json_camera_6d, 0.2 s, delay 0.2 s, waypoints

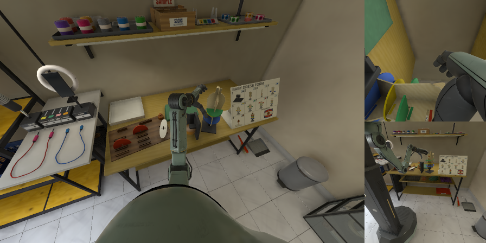R 143 -105 743, 77 34 54, -2 -83 56, 115, tips 19 -43 127, 27 155 127, 5 154 129, -16 151 126. Base. Head -11 48. Camera 1543, 0 -67 -74
{"arm": {"position": [0.143, -0.105, 0.743], "rotation": [-0.635, 0.441, 0.634, -0.022, -0.831, 0.556], "gripper": 0.115, "thumb": [0.019, -0.043, 0.127], "index": [0.027, 0.155, 0.127], "middle": [0.005, 0.154, 0.129], "ring": [-0.016, 0.151, 0.126]}, "base": [0.000, 0.000, 0.000], "head": [-0.191, 0.835]}

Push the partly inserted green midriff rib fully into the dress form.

{"arm": {"position": [0.152, -0.101, 0.750], "rotation": [-0.635, 0.442, 0.633, -0.026, -0.832, 0.554], "gripper": 0.115, "thumb": [0.019, -0.038, 0.130], "index": [0.027, 0.149, 0.132], "middle": [0.005, 0.150, 0.132], "ring": [-0.016, 0.150, 0.129]}, "base": [0.000, 0.000, 0.001], "head": [-0.190, 0.835]}
